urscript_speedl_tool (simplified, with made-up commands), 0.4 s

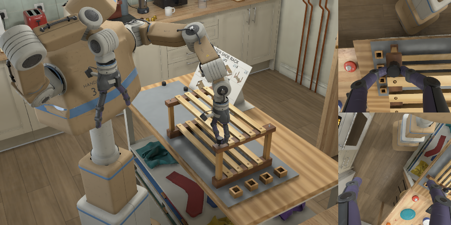R -207 635 1034, 0 100 0, 53 0 85, 126, tips 0 -74 146, 0 74 147. L 158 905 1240, 0 100 0, -46 0 89, 20, tips 0 17 145, 0 -20 146. Base. Camera 1161, -3 53 85, 100 5 0

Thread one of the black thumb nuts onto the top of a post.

right: speedl(in_tool([0.000, 0.000, 0.000, 0.00, 0.00, 0.00]), a=5)
right: rq_move(0)
right: set_thumb([0.000, 0.000, 0.000])
right: set_index([0.000, 0.000, 0.000])
left: speedl(in_tool([0.001, -0.001, 0.019, 0.00, 0.00, 0.00]), a=5)
left: rq_move(245)
left: set_thumb([0.000, 0.000, 0.000])
left: set_index([0.000, 0.000, 0.000])
set_base([0.000, 0.000, 0.000])
